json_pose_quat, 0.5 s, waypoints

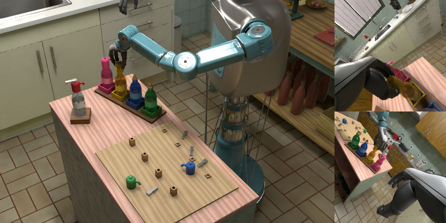R 462 -418 1164, 0 0 -100, 76 65 1, 67, tips 15 5 124, 21 88 125, 4 87 125. L 570 -55 1075, 0 0 -100, -52 86 0, 30, tips 15 -23 124, 24 -67 125, 7 -68 125. Base. Camera 701 1539 2098, -17 -75 -63, -98 22 0
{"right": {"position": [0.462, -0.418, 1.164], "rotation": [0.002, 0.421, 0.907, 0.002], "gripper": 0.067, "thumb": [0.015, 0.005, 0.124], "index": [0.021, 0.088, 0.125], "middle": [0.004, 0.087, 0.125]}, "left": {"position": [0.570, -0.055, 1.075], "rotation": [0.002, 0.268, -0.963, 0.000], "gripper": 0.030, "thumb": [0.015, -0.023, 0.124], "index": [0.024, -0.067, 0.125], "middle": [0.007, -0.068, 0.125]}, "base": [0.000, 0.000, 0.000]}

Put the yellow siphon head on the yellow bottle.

{"left": {"position": [0.570, -0.054, 1.067], "gripper": 0.015, "thumb": [0.016, -0.032, 0.123], "index": [0.023, -0.062, 0.124], "middle": [0.007, -0.065, 0.124]}}
